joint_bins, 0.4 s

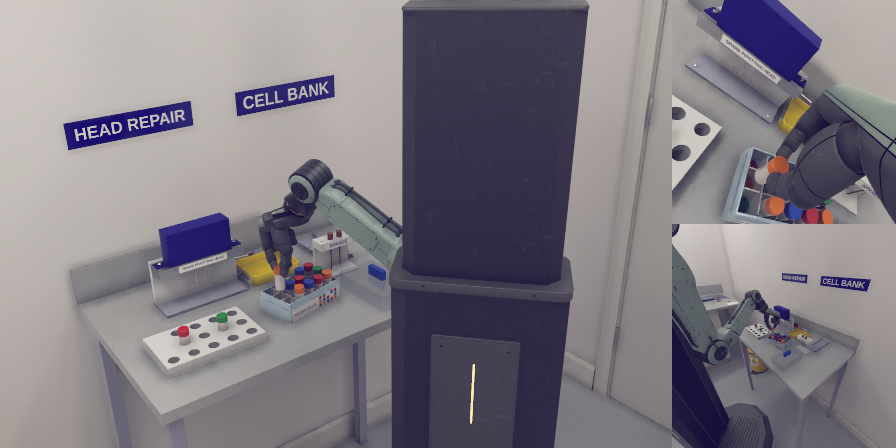R joints -75 0 121 -16 -87 23, 238 445 119, 0 0 -100, 67 74 0, 8, tips 19 36 148, 21 74 149, 8 54 76, -13 51 68. Torso joints 697. Base. Camera -1081 -27 821, 89 23 -40, 23 -97 -4

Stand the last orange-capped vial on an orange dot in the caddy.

129 121 113 129 151 135 0 128 128 128 128 128 128 128 128 128 128 128 128 128 128 128 128
